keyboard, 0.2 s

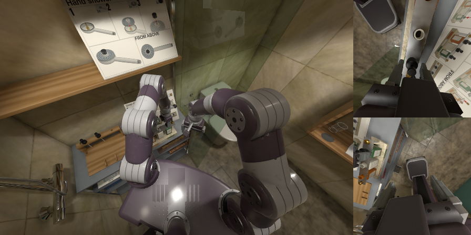R 89 608 325, 0 100 0, 94 0 -34, 94. L -75 774 496, 0 100 0, -55 0 83, 45. Base. Camera 962, 0 82 58, 100 0 0

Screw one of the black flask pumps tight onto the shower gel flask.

L> f11
